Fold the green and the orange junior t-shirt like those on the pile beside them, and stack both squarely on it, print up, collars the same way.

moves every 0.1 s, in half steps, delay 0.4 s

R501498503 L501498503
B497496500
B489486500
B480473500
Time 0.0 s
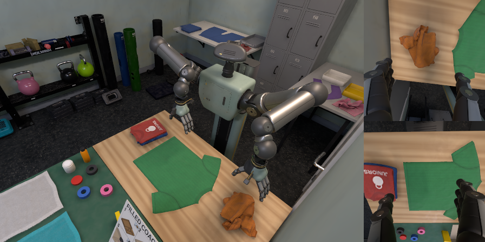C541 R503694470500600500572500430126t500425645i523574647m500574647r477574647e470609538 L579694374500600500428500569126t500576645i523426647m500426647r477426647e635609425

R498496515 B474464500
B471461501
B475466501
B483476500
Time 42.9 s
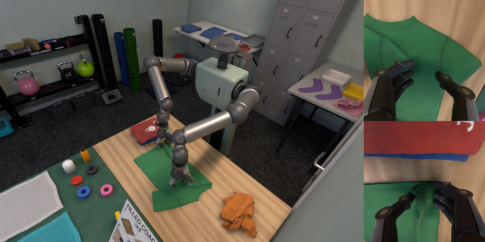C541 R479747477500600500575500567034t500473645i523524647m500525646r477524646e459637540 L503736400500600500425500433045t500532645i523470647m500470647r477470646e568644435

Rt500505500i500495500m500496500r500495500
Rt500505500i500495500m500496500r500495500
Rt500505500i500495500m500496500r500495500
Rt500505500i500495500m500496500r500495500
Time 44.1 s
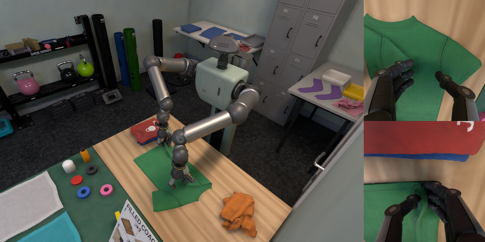C541 R479747477500600500575500567005t500489645i523507647m500511646r477507647e459637540 L503736400500600500425500433045t500532645i523470647m500470647r477470646e568644435

Rt500502499m500492499
Rt500505498i500498499m500496498r500497499
Rt500509496i500496498m500493497r500495498
Rt500513494i500494497m500492496r500494497
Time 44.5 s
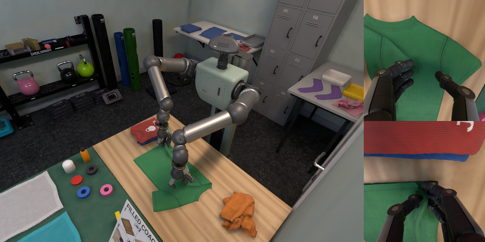C541 R479747477500600500575500567002t500491646i523501647m500511648r477502648e459637540 L503736400500600500425500433045t500532645i523470647m500470647r477470646e568644435

Rt500514493i500494497m500491496r500494496
Rt500513494r500495497
Ri500498499
hold
hold
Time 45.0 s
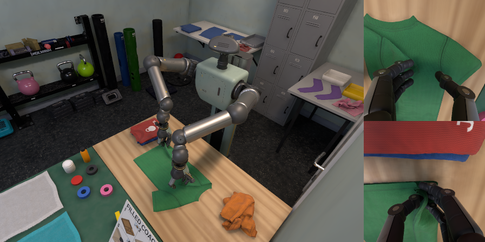C541 R479747477500600500575500567001t500493645i523497645m500511648r477498646e459637540 L503736400500600500425500433045t500532645i523470647m500470647r477470646e568644435

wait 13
R497496501504500498500
R495492497505500496500
R489490491509500494500
R486492489511500490500
R484494488511500490500
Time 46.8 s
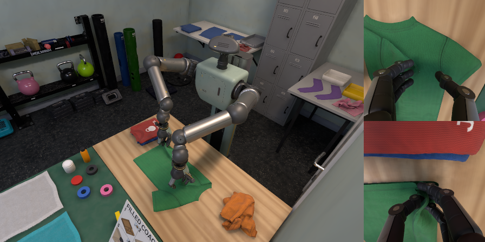C541 R478746477501600501574499567001t500494645i523495644m500512648r477497645e459637540 L503736400500600500425500433045t500532645i523470647m500470647r477470646e568644435

R486498489511500490500
R486500489510500492500
R486500489507500493500
R491498492506500494500
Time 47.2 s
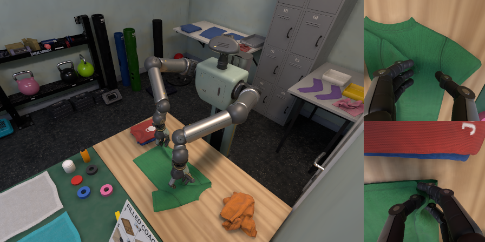C541 R475745475507599508574489566001t500494645i523495644m500513648r477497645e461638537 L503736400500600500425500433045t500532645i523470647m500470647r477470646e568644435

R493498496505500496500
hold
hold
hold
